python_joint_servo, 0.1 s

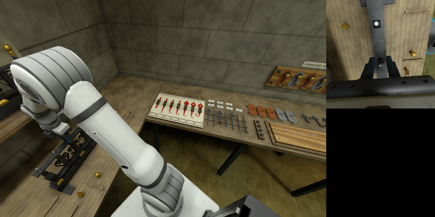R joints -16 29 101 0 49 81, 576 149 207, 1 0 -100, -90 -43 -1, 28. Torso joints 539. Base. Camera -21 89 774, 48 -53 -70, -74 -67 0
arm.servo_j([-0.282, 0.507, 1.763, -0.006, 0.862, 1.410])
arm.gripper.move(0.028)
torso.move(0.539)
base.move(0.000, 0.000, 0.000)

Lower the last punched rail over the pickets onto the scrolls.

arm.servo_j([-0.282, 0.525, 1.777, -0.007, 0.830, 1.411])
arm.gripper.move(0.000)
